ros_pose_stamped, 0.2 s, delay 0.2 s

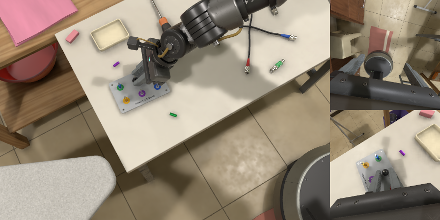R 581 -714 847, 54 -20 -82, -35 -94 0, 22. L 528 -3 947, 0 0 -100, 0 -100 0, 110. Camera 674 -353 1671, -13 -28 -95, -87 49 -2
right_pose: {position: {x: 0.5810, y: -0.7142, z: 0.8468}, orientation: {x: 0.938, y: -0.168, z: 0.298, w: 0.053}}
right_gripper: {position: 0.0218}
left_pose: {position: {x: 0.5276, y: -0.0030, z: 0.9469}, orientation: {x: -1.000, y: 0.000, z: 0.000, w: 0.000}}
left_gripper: {position: 0.1100}

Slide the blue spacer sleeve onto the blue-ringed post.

right_pose: {position: {x: 0.5812, y: -0.7136, z: 0.8563}, orientation: {x: 0.938, y: -0.168, z: 0.298, w: 0.053}}
right_gripper: {position: 0.0222}
left_pose: {position: {x: 0.5275, y: -0.0029, z: 0.9470}, orientation: {x: -1.000, y: 0.000, z: 0.000, w: 0.000}}
